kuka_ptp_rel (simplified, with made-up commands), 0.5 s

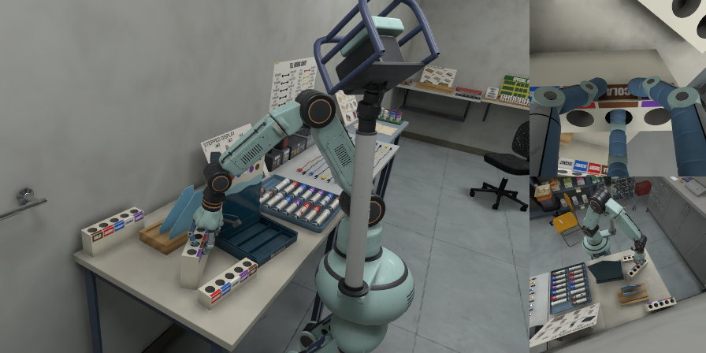R joints -43 22 106 -12 39 -33, 368 334 121, 12 6 -99, 10 99 7, 23, tips 0 -21 147, 18 10 146, -14 8 147. Torso joints 278. Base. Camera -245 1163 853, 41 -81 -41, -86 -49 11

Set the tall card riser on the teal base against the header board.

GRIP(6.4)
SET_index({index_x -1.1, index_y 0.6, index_z 0.3})
SET_middle({middle_x 9.9, middle_y -6.5, middle_z -3.4})
